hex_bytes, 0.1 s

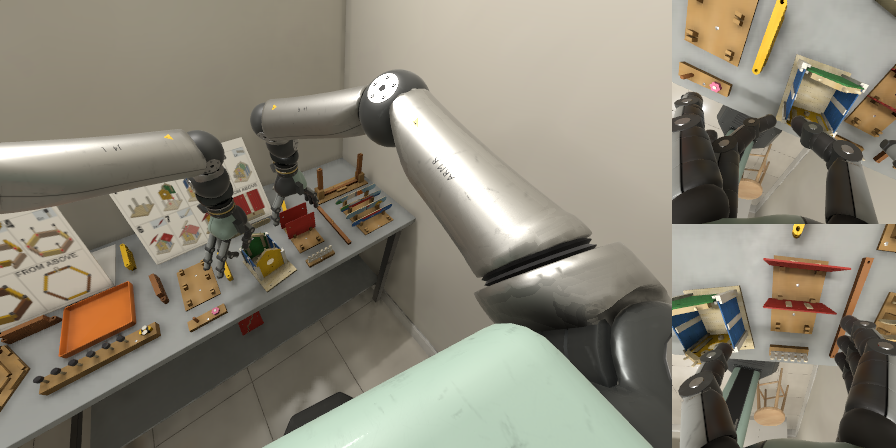R -130 528 536, 0 100 0, 73 0 69, 119, tips 0 -69 145, 23 67 147, 0 67 146, -23 67 146. L -266 535 393, -2 100 -2, 55 3 83, 16, tips 0 17 145, 23 -89 140, 0 -16 147, -23 -85 142. Base. Camera 682, 0 74 67, 100 0 0

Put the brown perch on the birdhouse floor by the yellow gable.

8008008008008008000D48008008008008008008008008008008008007FD74E7E17EA7E754EB4B8008268018007E27E48007CC80080080C806800800800
